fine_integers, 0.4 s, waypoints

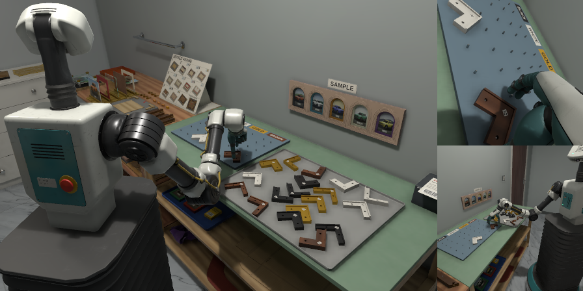R 591 -308 56, 2 0 -100, 99 11 2, 84, tips 15 -3 124, 24 96 125, 6 96 125, -10 41 63, -22 40 57. Base. Camera -634 -544 754, 85 21 -47, 21 -98 -6
59137,-30843,5600,20869,23293,270,8394,1495,-276,12390,2384,9602,12516,618,9633,12506,-986,4136,6276,-2168,3986,5685,0,0,0

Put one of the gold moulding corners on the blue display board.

59115,-30840,6161,20885,23305,264,8396,1489,-256,12376,2391,9605,12512,622,9600,12507,-983,4016,6572,-2080,3951,5922,-2,1,-1
